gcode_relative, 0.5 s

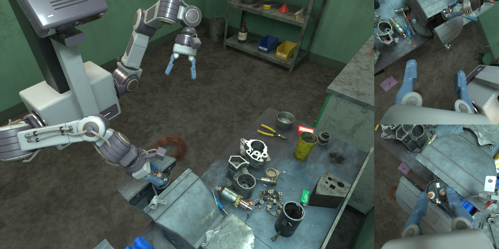R 498 -24 278, 32 42 -85, 79 -61 0, 31. L 364 231 452, 21 -51 -84, -73 -65 21, 72. Base. Camera 869 -298 919, -49 54 -69, 75 67 -1

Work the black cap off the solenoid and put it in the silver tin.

T1 G91 G1 X0.2 Y-0.2 Z8.1 A0.0 B0.0 C0.0 S0.0
